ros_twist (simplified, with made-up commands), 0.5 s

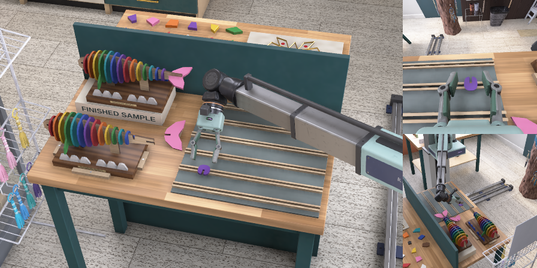R 762 -234 63, 0 83 -56, 100 0 0, 52. Base. Camera 412 955 1384, 20 -68 -70, -97 -25 -4

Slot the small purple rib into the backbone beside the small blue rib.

twist: {linear: {x: 0.000, y: 0.002, z: -0.016}, angular: {x: 0.00, y: 0.00, z: 0.00}}
gripper: {position: 0.052}
cmd_vel: {linear: {x: 0.000, y: 0.000}, angular: {z: 0.000}}
